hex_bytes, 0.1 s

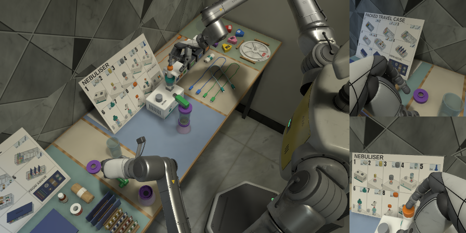R 23 842 898, -36 80 -48, -78 2 62, 26, tips 14 21 134, 16 80 136, 6 47 80, -11 43 71. L -200 903 453, -13 82 55, 98 1 22, 21, tips 14 -25 134, 16 -77 135, 7 -47 80, -11 -44 71. Base. Camera 1915, 2 81 59, 100 -2 0

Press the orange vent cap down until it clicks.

7E9802819800800800BE1800800800800800800800800800800800800800800800800800800CDD800800800800800800800800800800800800800800800
